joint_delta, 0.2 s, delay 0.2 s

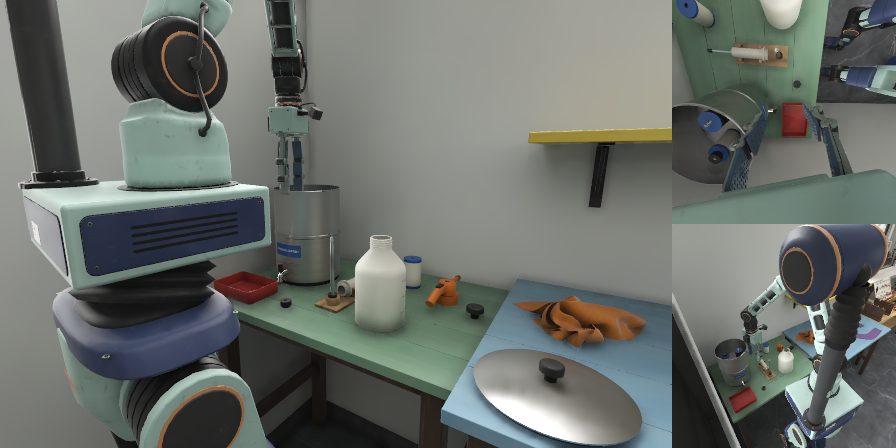R joints -4 22 31 117 -17 45 -70, 395 213 307, 1 0 -100, -91 -41 -1, 66. Torso joints 434. Base. Camera -176 -486 388, 71 68 -20, 69 -72 -1

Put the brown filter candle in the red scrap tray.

R463606479297475605504500 B500500500
